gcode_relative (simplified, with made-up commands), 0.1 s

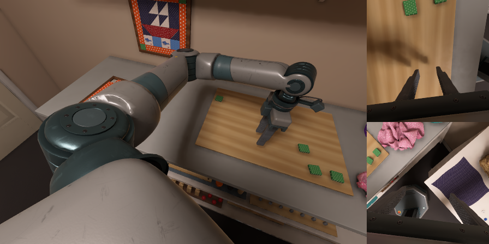R 452 -366 274, 0 0 -100, -32 -95 0, 128. L 552 161 69, -1 1 -100, -78 -62 0, 49. Base. Head 52 50. Camera 102 60 580, 39 51 -77, 79 -61 0

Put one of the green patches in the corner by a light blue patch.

T2 G91 G1 X10.6 Y-26.7 Z-0.9
